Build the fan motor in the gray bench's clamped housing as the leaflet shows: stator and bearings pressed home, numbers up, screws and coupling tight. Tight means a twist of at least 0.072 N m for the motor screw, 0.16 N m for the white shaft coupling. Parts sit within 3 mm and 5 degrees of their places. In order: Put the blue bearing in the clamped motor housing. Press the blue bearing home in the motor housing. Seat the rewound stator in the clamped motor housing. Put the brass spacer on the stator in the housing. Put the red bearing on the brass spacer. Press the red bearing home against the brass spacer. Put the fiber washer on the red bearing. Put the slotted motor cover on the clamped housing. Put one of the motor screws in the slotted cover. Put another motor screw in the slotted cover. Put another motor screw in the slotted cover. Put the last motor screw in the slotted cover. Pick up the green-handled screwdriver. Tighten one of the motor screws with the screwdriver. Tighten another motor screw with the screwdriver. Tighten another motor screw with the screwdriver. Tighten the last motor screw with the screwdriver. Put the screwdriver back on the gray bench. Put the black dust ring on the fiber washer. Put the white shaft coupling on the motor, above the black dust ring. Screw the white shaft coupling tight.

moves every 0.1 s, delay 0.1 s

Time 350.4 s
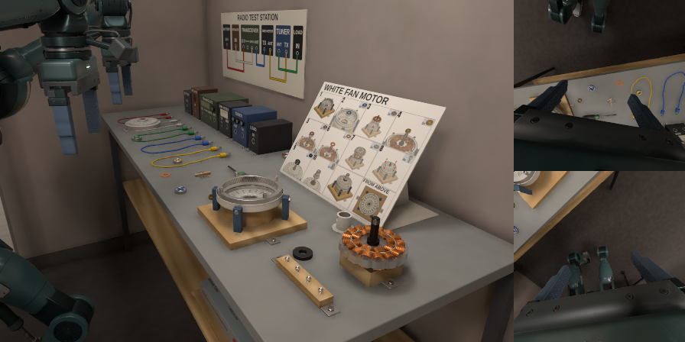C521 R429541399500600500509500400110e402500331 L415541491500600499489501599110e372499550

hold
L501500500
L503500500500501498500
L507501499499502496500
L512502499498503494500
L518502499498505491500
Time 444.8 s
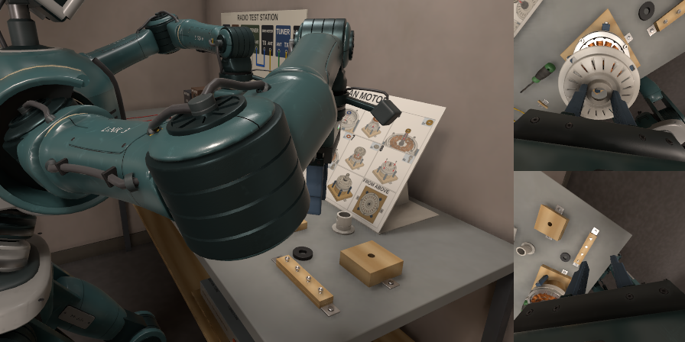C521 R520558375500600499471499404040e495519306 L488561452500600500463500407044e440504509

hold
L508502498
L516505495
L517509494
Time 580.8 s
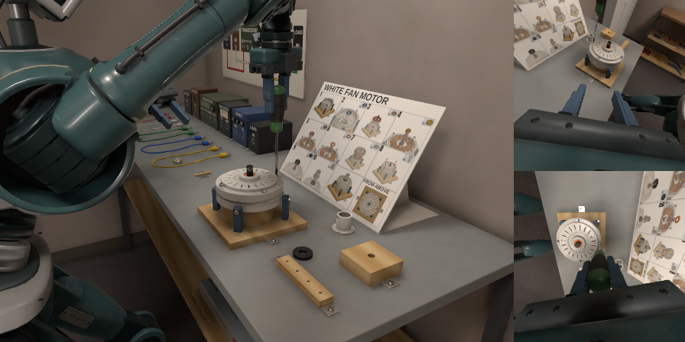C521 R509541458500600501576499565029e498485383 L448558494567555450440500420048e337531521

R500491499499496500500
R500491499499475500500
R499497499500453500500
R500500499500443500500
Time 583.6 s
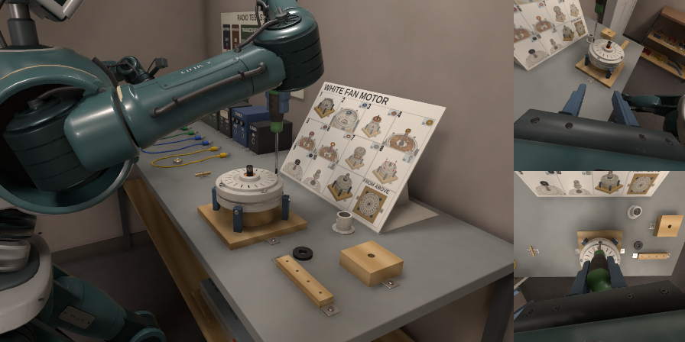C521 R510542458500600500549500413029e509506385 L448558494567555450440500420048e337531521

R501501499500556501500e498493497
R500501499500557501500
R500501499501558501500
R500501499500557501500
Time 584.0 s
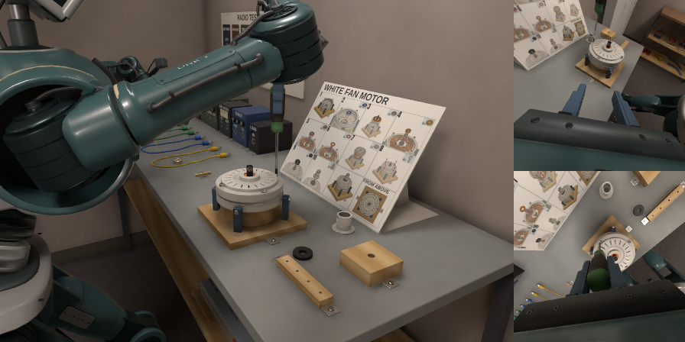C521 R510542457500600500469500405029e508503384 L448558494567555450440500420048e337531521

R499501499500557501500
R499501499500557501500e497490496
R499501499501556501500
R499502499501556501500
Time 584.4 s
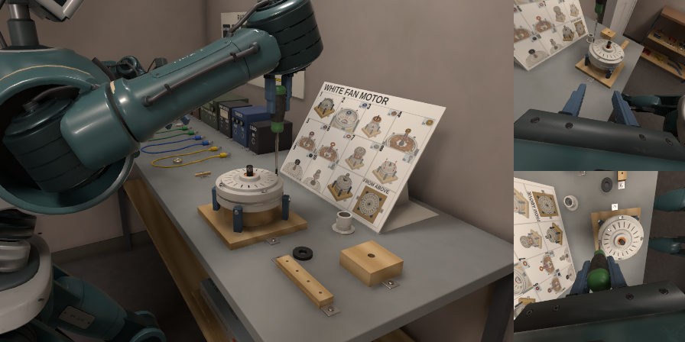C521 R510542457500600500409500460029e507499383 L448558494567555450440501420048e337531521

R498502500500557501500
R498502500500557501500
R498502500500553500500
R499502500500535500500
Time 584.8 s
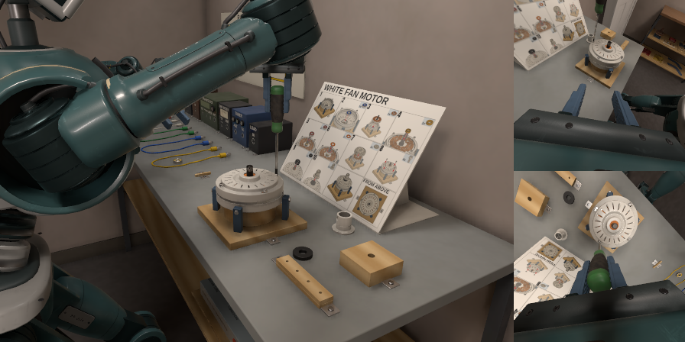C521 R509542457500600500407500538029e506496382 L448558494567555450440500420048e337531521

R500502501500514501500
hold
hold
R500495500500495500500
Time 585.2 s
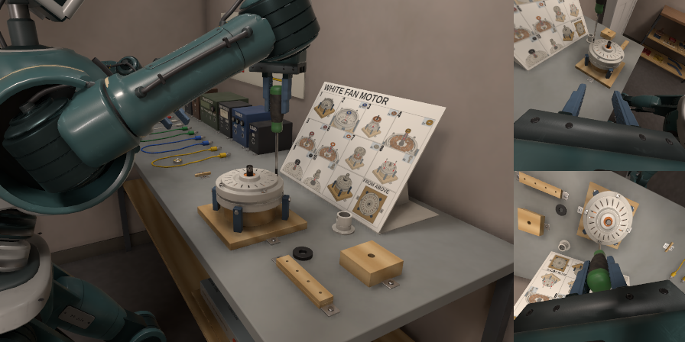C521 R509542457500600500412500548029e506496382 L448558494567555450440500420048e337531521

R500489500500485500500
R496482497500468500500
R492479495500453500500
R489478494500447500500
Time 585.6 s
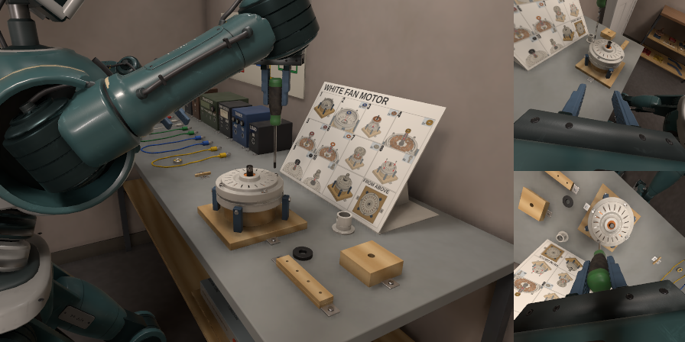C521 R508535456500600500400500507029e505495382 L448558494567555450440500420048e337531521

R487479494500444500500e498496497
R484484492500444499500e499496496
R481488491500444499500e498492492
R479494490500444500500e500494492
